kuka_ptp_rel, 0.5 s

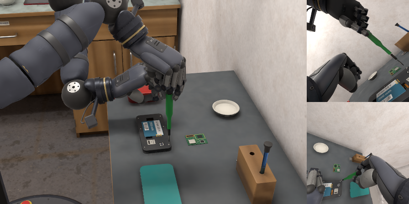R joints 14 22 -38 116 -8 -89 54, 490 -154 1031, 7 -5 -100, 96 -25 8, 2, tips 17 35 124, 17 59 125, 6 45 63, -10 43 56, -22 42 50. L joints 21 -2 -86 60 -75 -90 107, 485 -37 959, 84 25 -49, -51 3 -86, 0, tips 21 -44 80, 18 -48 125, 6 -43 74, -10 -40 67, -22 -39 60. Torso joints 921. Base. Camera 509 -868 1489, -6 83 -56, 100 7 -1

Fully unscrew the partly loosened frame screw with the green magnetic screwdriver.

R: PTP_REL {A1 0.01, A2 -1.57, A3 -0.26, A4 -1.01, A5 -2.49, A6 -1.91, A7 2.06}
R: GRIP(0.0)
L: PTP_REL {A1 -0.02, A2 0.20, A3 0.00, A4 0.27, A5 -0.01, A6 -0.03, A7 -0.01}
